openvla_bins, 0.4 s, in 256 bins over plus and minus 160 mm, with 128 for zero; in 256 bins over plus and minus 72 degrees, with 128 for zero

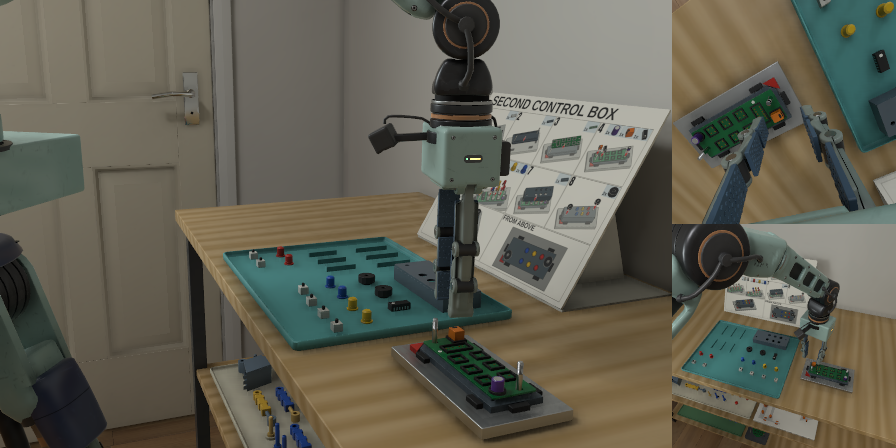R 130 72 776, 0 97 24, -12 -24 96, 45. Base. Camera 338, 0 -97 -24

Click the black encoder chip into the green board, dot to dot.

120 117 150 128 156 135 85 128 128 128
